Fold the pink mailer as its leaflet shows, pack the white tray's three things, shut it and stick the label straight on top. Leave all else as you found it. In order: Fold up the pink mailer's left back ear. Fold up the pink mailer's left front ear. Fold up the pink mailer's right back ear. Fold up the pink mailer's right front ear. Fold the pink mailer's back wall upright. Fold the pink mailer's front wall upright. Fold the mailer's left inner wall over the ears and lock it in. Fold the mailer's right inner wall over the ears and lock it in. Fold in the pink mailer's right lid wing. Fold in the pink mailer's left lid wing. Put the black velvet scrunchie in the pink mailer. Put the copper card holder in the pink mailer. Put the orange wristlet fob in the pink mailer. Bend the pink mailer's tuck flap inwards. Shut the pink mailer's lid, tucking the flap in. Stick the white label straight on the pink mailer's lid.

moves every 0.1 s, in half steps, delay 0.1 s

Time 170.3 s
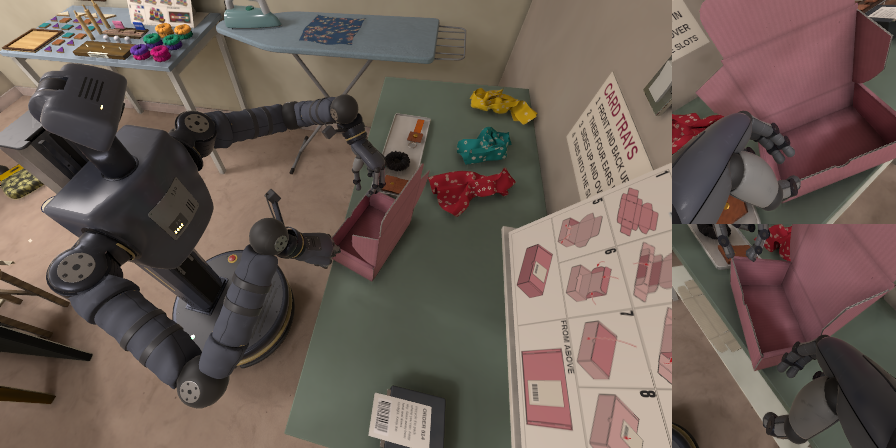C556 R476673347482597517596514522051t515514624i523579625m506580626r490540566l479539560e427665273 L512673398484595473416501554022t515472624i524435625m506435625r490460566l478461559e453667477

R501500498 L502554501t500495499m500503499r500500499
L497542492t500498500m500501500r499500500
R500500500500500500500 L496524494t500494499i499503499m500503499r500500499
Lt500501501i500500501m500499500r500500501
L498500499i500499500r500500501
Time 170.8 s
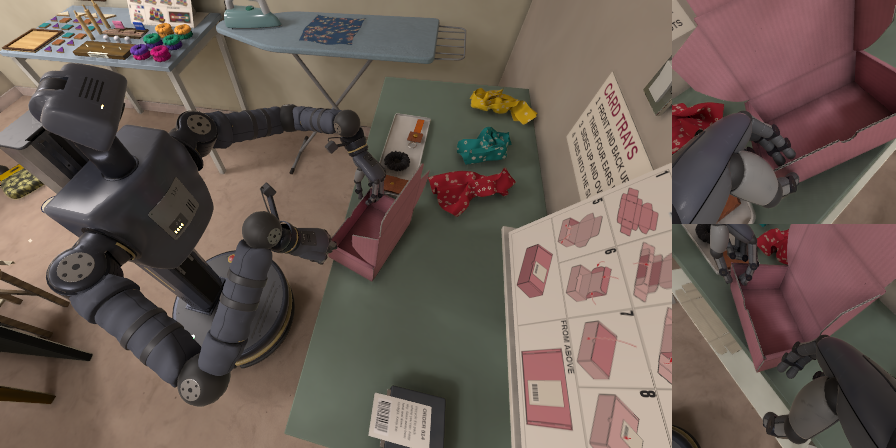C556 R475671348482597517597514521051t515514624i523579625m506580625r490540566l479539560e428664273 L512686399484596475417501555014t515467624i524438625m506438625r490460566l478461559e450671479

Lt500499501i500502501m500503501r500500501
Lt500496500i500506500
L500500500t500494500m500505500r500500499
Lt500495500i500507500m500506500
Lt500495500i500506500m500506500
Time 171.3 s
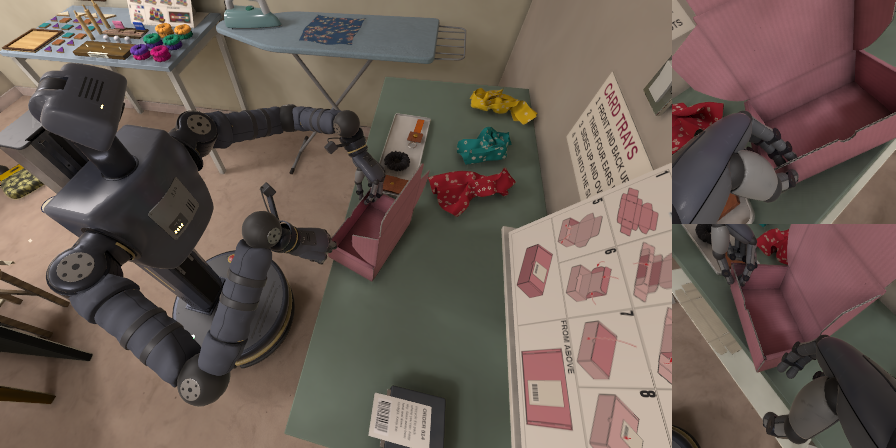C556 R475671348482597517597514521051t515514624i523579625m506580625r490540566l479539560e428664273 L512686399484596475417501555005t515463625i524443626m506443625r490460566l478461559e450671479

Lt500495500i500506500m500505500
L497500497t500496499m500502499
R503500497 L485500483500494500500t501487495i498507497m499505497r500500498l501500498
R507502494501500498500 L474502470500490500500t502479490i497510495m499509494r500500497
R509500493 L468500463500488500500t503476489i497510495m499509495r500500497l501500497
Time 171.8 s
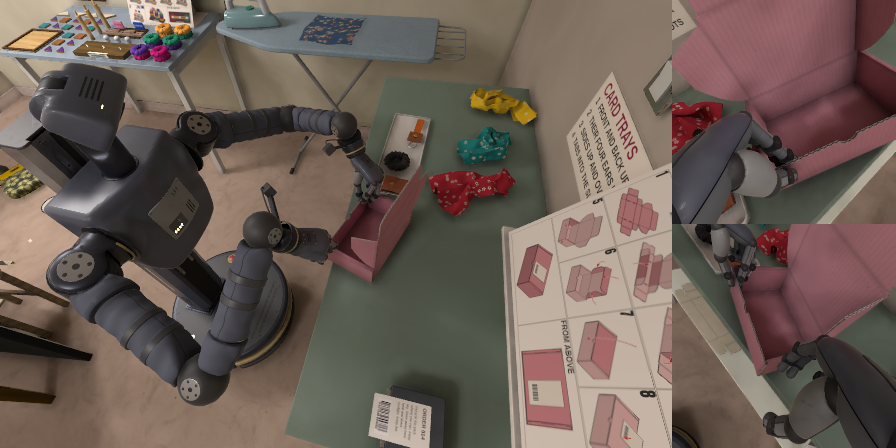C556 R476671347482597517597514521051t515514624i523579625m506580625r490540566l479539560e428664273 L510686397485596475415501553000t515462625i524449626m506447625r490460565l479461558e450672479

R510500491503498499500 L467500460500486500500i498509495r500500497
R509500493 L466500462500486500500i498508496r500500497l501500498
R507502492 L466500462500488500500r500500497l500500498
R509502493501498498500 L468500463500488500500
R509502493 L468498463500488500500i497511495r500500497l500500498e513504479
